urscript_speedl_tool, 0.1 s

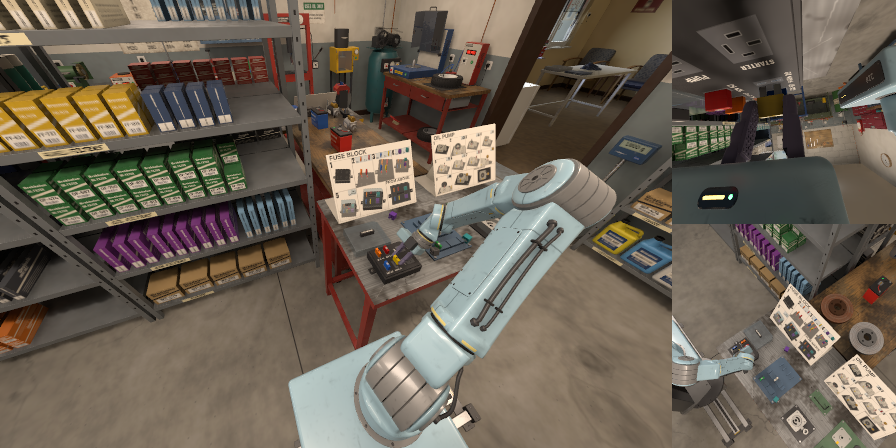R 225 624 471, -55 81 -23, 38 0 -92, 28. Base. Camera 1581, 0 69 72, 100 0 0

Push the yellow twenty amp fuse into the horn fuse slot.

speedl(in_tool([0.030, 0.003, 0.033, 0.00, 0.00, 0.00]), a=5)
rq_move(255)
set_base([0.000, 0.000, 0.00])
